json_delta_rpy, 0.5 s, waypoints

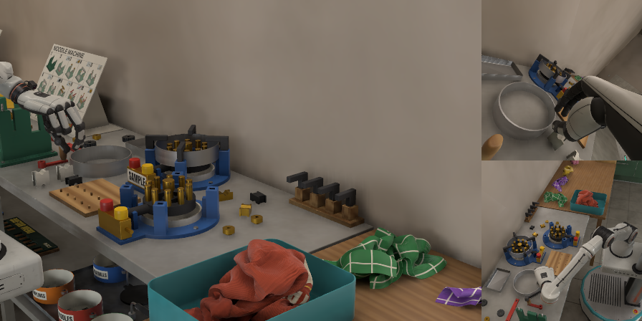R 561 416 894, 16 -31 -94, 43 -83 35, 20, tips 21 46 177, 34 87 178, 9 87 178, -15 57 94, -30 55 84. Base. Camera -455 -1437 1513, 64 70 -31, 74 -68 -1

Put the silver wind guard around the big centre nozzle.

{"arm": {"position": {"x": 23.3, "y": 68.9, "z": -11.7}, "rotation": {"roll": -1.7, "pitch": -1.5, "yaw": 16.4}, "thumb": {"thumb_x": -0.2, "thumb_y": -0.2, "thumb_z": -0.2}, "index": {"index_x": 0.0, "index_y": 0.1, "index_z": -0.5}, "middle": {"middle_x": 0.0, "middle_y": -0.1, "middle_z": 0.0}, "ring": {"ring_x": -0.1, "ring_y": 0.1, "ring_z": 0.1}, "little": {"little_x": 0.4, "little_y": 0.0, "little_z": 0.0}}}
